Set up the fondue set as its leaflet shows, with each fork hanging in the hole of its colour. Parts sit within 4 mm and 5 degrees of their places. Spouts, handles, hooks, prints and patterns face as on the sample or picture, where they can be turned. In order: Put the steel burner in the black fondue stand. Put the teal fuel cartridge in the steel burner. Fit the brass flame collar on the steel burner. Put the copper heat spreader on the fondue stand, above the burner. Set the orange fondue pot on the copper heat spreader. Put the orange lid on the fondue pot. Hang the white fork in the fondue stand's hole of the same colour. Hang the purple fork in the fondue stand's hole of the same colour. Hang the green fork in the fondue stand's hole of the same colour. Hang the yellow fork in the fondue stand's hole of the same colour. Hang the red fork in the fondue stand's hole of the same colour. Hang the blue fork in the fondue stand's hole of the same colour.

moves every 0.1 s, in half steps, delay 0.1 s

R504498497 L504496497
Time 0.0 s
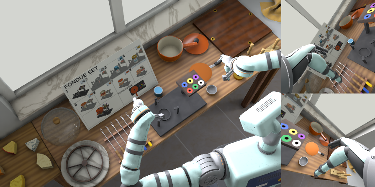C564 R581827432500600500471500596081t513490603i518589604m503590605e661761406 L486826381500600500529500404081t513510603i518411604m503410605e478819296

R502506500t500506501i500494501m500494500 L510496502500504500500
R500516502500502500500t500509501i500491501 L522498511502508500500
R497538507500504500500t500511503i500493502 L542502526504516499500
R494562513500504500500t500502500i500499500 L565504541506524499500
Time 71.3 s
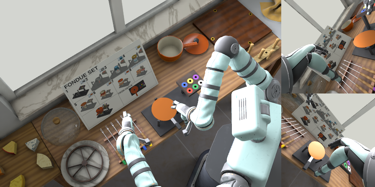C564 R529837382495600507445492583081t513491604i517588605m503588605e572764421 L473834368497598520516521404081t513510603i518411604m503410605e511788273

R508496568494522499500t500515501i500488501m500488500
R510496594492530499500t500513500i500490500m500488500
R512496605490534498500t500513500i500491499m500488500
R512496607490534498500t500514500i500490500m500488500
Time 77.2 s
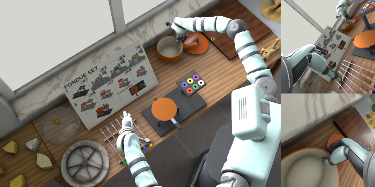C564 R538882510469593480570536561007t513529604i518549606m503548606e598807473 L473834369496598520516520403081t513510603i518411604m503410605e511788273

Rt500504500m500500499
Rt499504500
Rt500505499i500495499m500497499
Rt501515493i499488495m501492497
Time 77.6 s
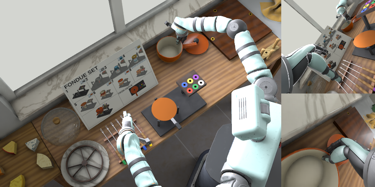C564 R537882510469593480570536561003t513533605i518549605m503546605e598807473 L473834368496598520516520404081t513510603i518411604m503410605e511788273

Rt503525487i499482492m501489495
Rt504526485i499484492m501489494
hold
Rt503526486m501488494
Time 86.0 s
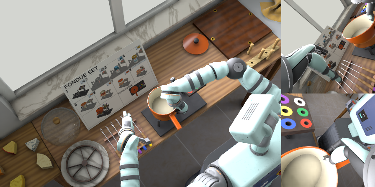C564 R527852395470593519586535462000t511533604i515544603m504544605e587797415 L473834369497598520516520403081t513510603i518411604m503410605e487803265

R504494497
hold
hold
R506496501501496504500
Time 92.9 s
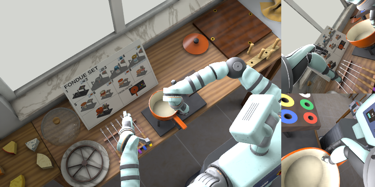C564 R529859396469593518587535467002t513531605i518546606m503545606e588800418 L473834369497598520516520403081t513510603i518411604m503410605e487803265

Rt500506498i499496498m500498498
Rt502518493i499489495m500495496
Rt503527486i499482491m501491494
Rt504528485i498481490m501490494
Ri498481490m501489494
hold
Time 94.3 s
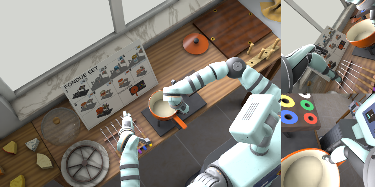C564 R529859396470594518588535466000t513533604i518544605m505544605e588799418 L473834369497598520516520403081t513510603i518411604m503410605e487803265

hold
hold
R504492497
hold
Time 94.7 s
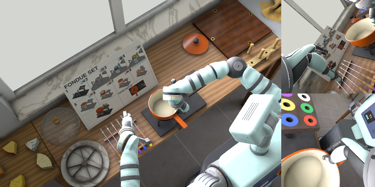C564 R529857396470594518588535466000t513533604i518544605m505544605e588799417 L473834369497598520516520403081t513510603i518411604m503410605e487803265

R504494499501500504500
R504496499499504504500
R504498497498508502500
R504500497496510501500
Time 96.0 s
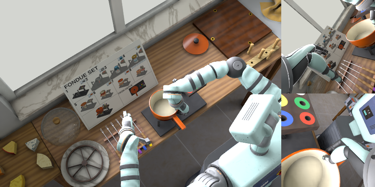C564 R529860396471594516584533458000t513533604i517544605m505544605e588802419 L473834369497598520516520403081t513510603i518411604m503410605e487803265

Rt500499500i500502500m501502500
Rt500499500i500502500m501503500
Rt500498499i500503500m501503500
Rt500492500i500509500m500509500
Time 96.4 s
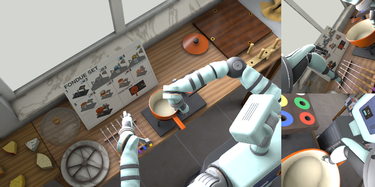C564 R529860396471594517584534458004t513530605i517546605m506547605e588802419 L473834369497598520516520403081t513510603i518411604m503410605e487803265

Rt500490500i500511500m499510500
Rt500493500m498508500
hold
Rt500499500
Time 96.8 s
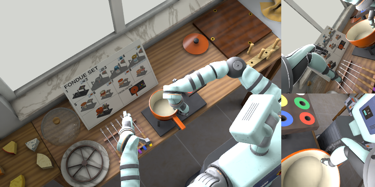C564 R529860396471594517584534458023t513522604i518557605m504557605e588802419 L473834369497598520516520403081t513510603i518411604m503410605e487803265

hold
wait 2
R504480499t500495500i500505500m500506500
R504458499t500492500i500509500m500509500
R505430503500498500500t500492500
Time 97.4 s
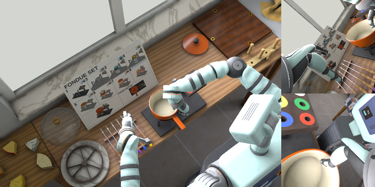C564 R529857396471594517584534458029t513519604i518560605m504560606e589799419 L473834369497598520516520403081t513510603i518411604m503410605e487803265

R506408511500494498500
R514414536499484496500
R521432559497474494500
R526456575497466490500
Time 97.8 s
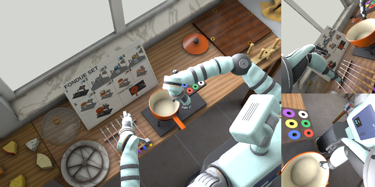C564 R530840402471595513588532465041t512512604i518566605m504566606e592787416 L473834368497598520516520403081t513510603i518411604m503410605e487803265

R526478579498464490500
R526490581500464490500
R526496579500464490500
R526498579500462490500
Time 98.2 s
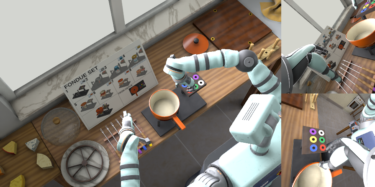C564 R535835419476597504597524490042t512512604i518567605m504566606e595783416 L473834369497598520516520403081t513510603i518411604m503410605e487803265

R526500581502462490500
R526506581502464490500
R526510581502464490500
R526516581504462489500
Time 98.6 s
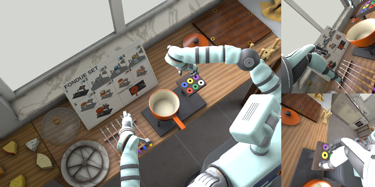C564 R540836437483599498597517517042t512512604i518567605m504566606e596782417 L473834368497598520516520403081t513510603i518411604m503410605e487803265

R526522581505462491500
R528530579507462491500
R528534579507462491500
R526538579507462491500
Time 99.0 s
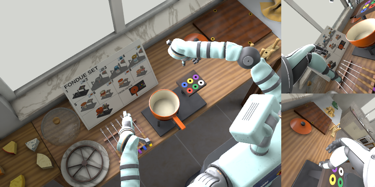C564 R546842455491600498589509545042t512512604i518567605m504566606e599786422 L473834369497598520516520403081t513510603i518411604m503410605e487803265

R526538579509464493500
R526540577509464493500
R526540577507462493500
R526540577507462493500
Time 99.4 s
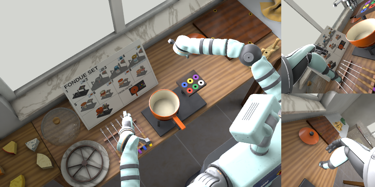C564 R551850472498600501573501568042t512512604i518567605m504566606e603791428 L473834369497598520516520403081t513510603i518411604m503410605e487803265

R526542577509462493500
R526542579509462493500
R526540579509462495500e527546534
R526540579510462497500e531544532
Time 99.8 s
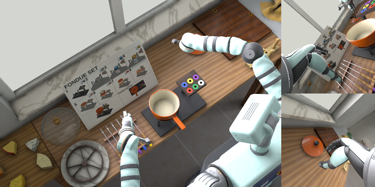C564 R556859490503600506551493586042t512512604i518567605m504566606e609798435 L473834369497598520516520403081t513510603i518411604m503410605e488803265

R528542577510462497500e529544528
R526546575510462497500
R525544571510466498500
R517542548508476499500
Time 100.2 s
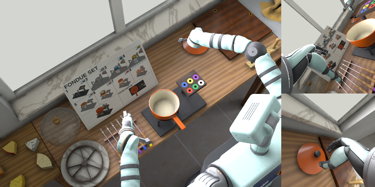C564 R561868508504599513525486596042t512512604i518567605m504566606e615807440 L473834369497598520516520403081t513510603i518411604m503410605e488803265

R510536523504486501500
R503520508502494502500
hold
R502498498
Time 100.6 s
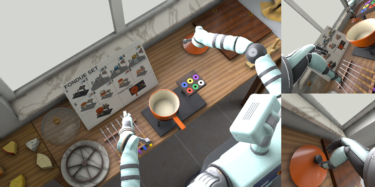C564 R563875513503599516517483597042t512512604i518567605m504566606e616811441 L473834369497598520516520403081t513510603i518411604m503410605e488803265

hold
R504500497
R504508497
R502518500502500500500
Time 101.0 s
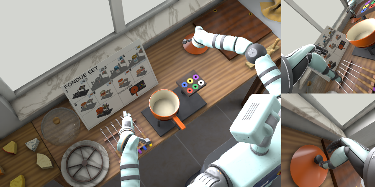C564 R563876513503599516517483597042t512512604i518567605m504566606e616812441 L473834369497598520516520403081t513510603i518411604m503410605e488803265

R502526500
R504528499
R504524497
R504520497
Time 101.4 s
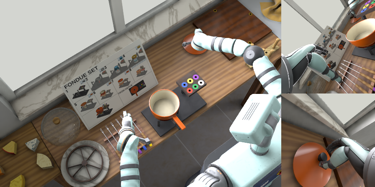C564 R563882513503598517517482597042t512512604i518567605m504566606e615816441 L473834369497598520516520403081t513510603i518411604m503410605e488803265

R502510498
hold
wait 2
Rt500506500i500495500m500495500
hold
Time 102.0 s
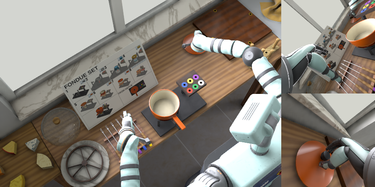C564 R562884513503598517517482597041t512512604i518566605m504566606e614817441 L473834369497598520516520403081t513510603i518411604m503410605e488803265

Ri500495500m500495500
Rt500504500i500495500m500494500
Rt500504500i500495500m500495500
Rt500504500i500495500m500494500
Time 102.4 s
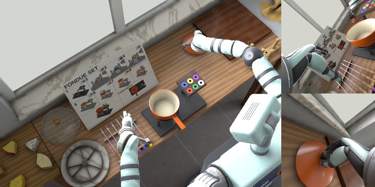C564 R562884513503598517517482597028t513519604i518560605m504559606e614817441 L473834369497598520516520403081t513510603i518411604m503410605e488803265

Rt500504500i500499500m500500499
Rt500505499i500496499m500498499
Rt501515496i500490497m500494498
Rt502524492i499484495m500490497
Rt503525490i499483494
Rt503526490i499482494m500489496
Rt503525491
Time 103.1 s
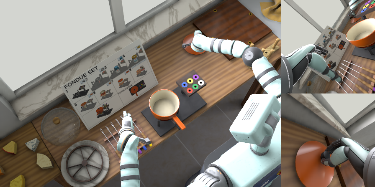C564 R562884513503598517517483597022t513522604i517557605m503557605e614817441 L473834369497598520516520403081t513510603i518411604m503410605e488803265

hold
hold
R504480497
R504458497
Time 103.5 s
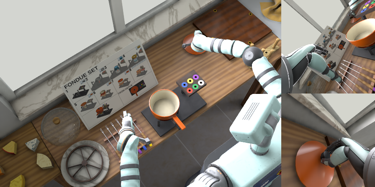C564 R562884513503598517516483597022t513522604i517556605m503556605e614816441 L473834369497598520516520403081t513510603i518411604m503410605e488803265

R499426492500498502500
R495402479500496502500
R485402456502492500500
R476414435500488500500t501526490m501491497
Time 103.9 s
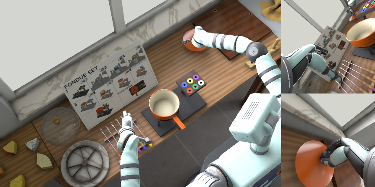C564 R561868511502598518514482597022t513521604i517556605m503556605e618803441 L473834369497598520516520403081t513510603i518411604m503410605e488803265

R470424426500484500500
R466430420500484500500
R465432418498484500500
R465432418498484500500
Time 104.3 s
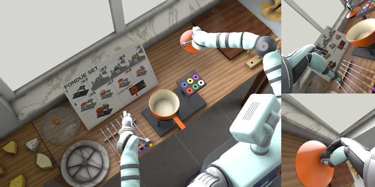C564 R554853494500598518503482598022t513521604i517556605m504556606e621789437 L473834369497598520516520403081t513510603i518411604m503410605e488803265

R465432418500484500500
R465432416500482500500
R465432414498482500500
R465436414498484498500
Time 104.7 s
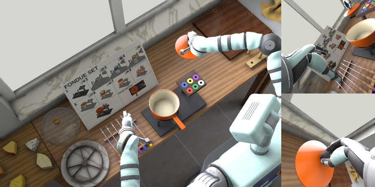C564 R546839476497598518490482598022t513521604i517556605m504556606e621779431 L473834369497598520516520403081t513510603i518411604m503410605e488803265

R462448413500482498500
R460458407500480500500
R459472405498480502500
R459484403498480500500
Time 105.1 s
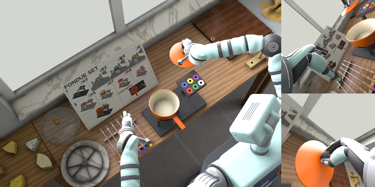C564 R537830456496598517476482595022t513521604i517556605m504556606e618772425 L473834369497598520516520403081t513510603i518411604m503410605e488803265

R459490403500480500500
R459492403500480500500
R459492403498480500500
R459496401498480500500
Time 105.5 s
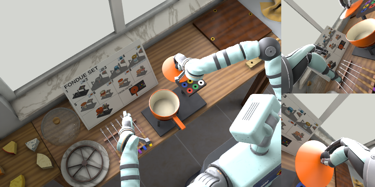C564 R527829434493598516462482591022t513521604i517556605m504556606e610770418 L473834369497598520516520403081t513510603i518411604m503410605e488803265

R459500403500480502500
R459504405500480502500
R462518411500482500500
R468530422498484500500
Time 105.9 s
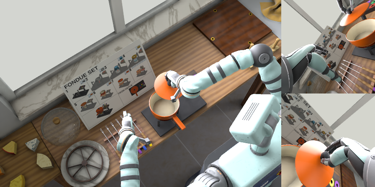C564 R517831413491598515448482584022t513521604i517556605m504556606e600770410 L473834369497598520516520403081t513510603i518411604m503410605e488803265

R480532448498488500500
R492528477
R501514494
R504500499500500502500
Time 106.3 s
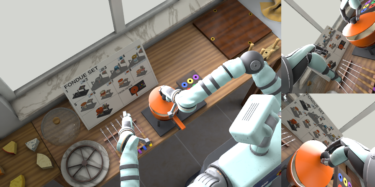C564 R513839403490599514443483580022t512521604i517556605m504556606e596774408 L473834369497598520516520403081t513510603i518411604m503410605e487803265

hold
hold
R504500497497500496500
R502506498495500495500
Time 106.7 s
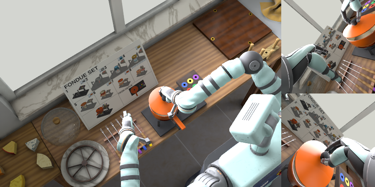C564 R513839403490599514443483580022t512522604i517556605m504556606e595774408 L473834369497598520516520403081t513510603i518411604m503410605e488803265

R502512498
R504514499
R504512499500500500500
R504510497
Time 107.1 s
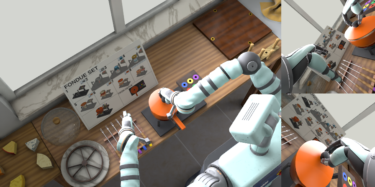C564 R513843403492599512443486581022t512522604i517556605m504556606e594776408 L473834369497598520516520403081t513510603i518411604m503410605e488803265

hold
R504496499
R504494499
hold
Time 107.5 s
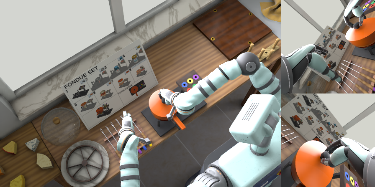C564 R513845403492599512443486581022t512522604i517556605m504556606e593777408 L473834369497598520516520403081t513510603i518411604m503410605e488803265

hold
Li499500500m500506500
Li498500500m500528495
Li496500500m501547477
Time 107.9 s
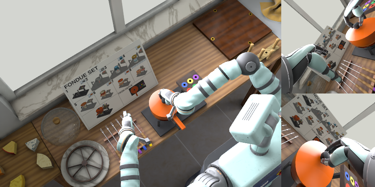C564 R513845403492599512443486581022t512522604i517556605m504556606e593777408 L473834369497598520516520403081t513510603i517411604m503421605e488803265

Li496500500m501543464
Lm503523467
hold
Lm500502493
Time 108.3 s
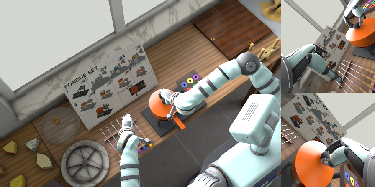C564 R513845403492599512443486581022t512522604i517556605m504556606e593777408 L473834369497598520516520403060t513511603i513412604m505463567e488803265

Lm500501495
R504496499t501520493i500487496m500492497 Lt500498501i500503501
Rt500507498i500496499m500497499 L501502496501504504500t500492501i500509501
Rt500499500i500501500m500501500 L499512494501510506500t500488501i500512501
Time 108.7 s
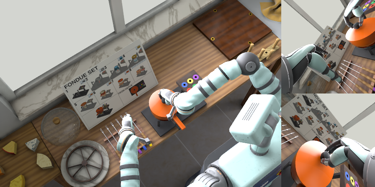C564 R513845403492599512443486581023t512521604i518556605m503556606e593777409 L473834368496598520515520403056t513509604i513416606m505464563e488803265

Rt500499500i500502500m500502500 L497522490503520510500t500488501i500510500
Rt500499500i500502500m500502500 L492530487506528513500
Rt500499500i500502500m500502500 L492536485504532514500t500495499i500506499
Rt500495500i500505500m500506500 L492536487504532516500t500497498i500509499
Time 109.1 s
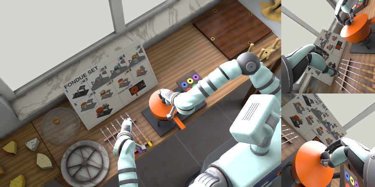C564 R513845403492599512443486581028t512519604i518559605m503559606e593777409 L470842366492597524494523403037t513496605i513428606m505464562e488806262

Ri500506500m500506500 L492534487504532516500t500493499i500510500
R504492499i500504500 L492534487504532516500t500491500i500512500e500502500
R504482499 L494534487504532516500t500489500i500511500e500500500
R504466499 L492532487505532517500t500489500i500505500e497502505
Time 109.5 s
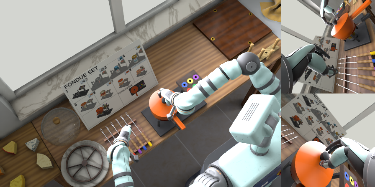C564 R513843403492599512443486581037t512514604i518564605m503564606e594776408 L468850363487595530468525409021t513487605i513442606m505464562e488808261

R506440501 L492532485505532517500t500490500i500504500
R515420506502498500500 L492534485504532516500t500495499i500508498
R543428520506492501500e551466518 L492534485504532516500t500499500i500502500e492508511
R570446534510488502500e574468537 L494534487504532516500t500499500i500501500e489516510
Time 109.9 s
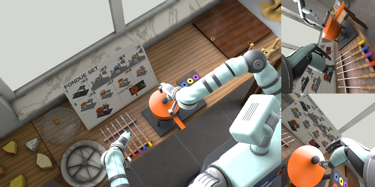C564 R517829405491599514440484579038t512514604i518564605m503565606e602769410 L465859361484592537444523420010t513478604i513448605m505464562e487810262

R586464544513486504500 L494534487505532517500t500488497i501509497m500499498e489522510
R590474547513484504500 L492534485505532517500t500498500i500498500m500499500e489534508
R590478545513484504500 L492536485502532516500i499496501e487552508
R592478545513486504500 L490538485502530516500m500500501e489566506
